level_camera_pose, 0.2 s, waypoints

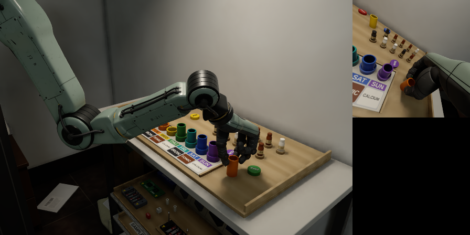R 160 458 711, 0 100 0, 88 0 47, 24, tips 20 33 149, 31 75 150, 8 77 150, -13 48 79. Base. Camera 528, 0 43 91, 100 0 0
R540615428500600500588500547024t500500500i500500500m500500500r500500500 B500500500

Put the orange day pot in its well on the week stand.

R540611428500600500588500547007t501516496i499493498m500496497r500500496
